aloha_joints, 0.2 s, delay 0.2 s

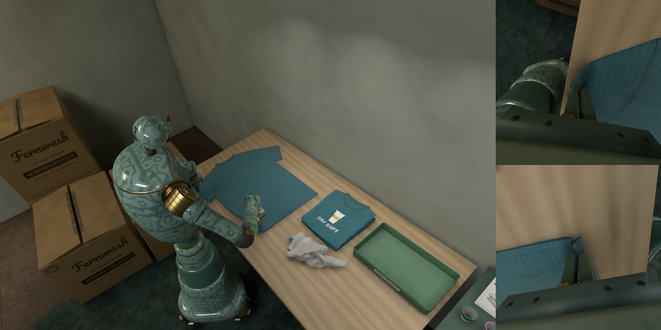R joints 35 32 -72 89 69 -90 -11, 358 -166 38, -1 0 -100, -100 -7 1, 4. L joints -1 60 -52 114 56 -75 -13, 202 314 37, -1 0 -100, 100 7 -1, 4. Torso joints 492. Base. Camera -46 -1101 1428, 31 68 -67, 84 -52 -14
[-0.017, 1.045, -0.903, 1.986, 0.969, -1.317, -0.222, 0.04, 0.610, 0.552, -1.264, 1.559, 1.208, -1.563, -0.194, 0.04, 0.492, 0.000, 0.000, 0.000]

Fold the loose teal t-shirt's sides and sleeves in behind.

[-0.119, 1.094, -0.920, 2.069, 0.857, -1.273, -0.141, 0.05, 0.549, 0.621, -1.287, 1.708, 1.164, -1.583, -0.097, 0.05, 0.492, 0.000, 0.000, 0.000]
